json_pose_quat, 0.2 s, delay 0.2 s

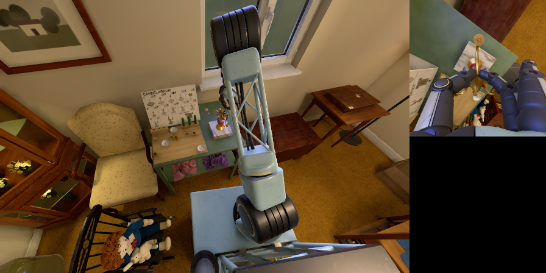R 767 -63 1017, -1 -9 -100, -79 -61 6, 1, tips 0 -14 175, 30 102 174, 0 11 177, -30 95 176. Base. Head -7 54. Camera 12 194 1741, 58 -7 -81, -13 -99 0
{"arm": {"position": [0.767, -0.063, 1.017], "rotation": [0.040, 0.897, -0.440, 0.015], "gripper": 0.001, "thumb": [0.000, -0.014, 0.175], "index": [0.030, 0.102, 0.174], "middle": [0.000, 0.011, 0.177], "ring": [-0.030, 0.095, 0.176]}, "base": [0.000, 0.000, 0.000], "head": [-0.128, 0.951]}

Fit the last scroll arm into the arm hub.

{"arm": {"position": [0.768, -0.063, 1.002], "gripper": 0.000, "thumb": [0.000, 0.006, 0.166], "index": [0.030, 0.108, 0.170], "middle": [0.000, -0.018, 0.161]}}
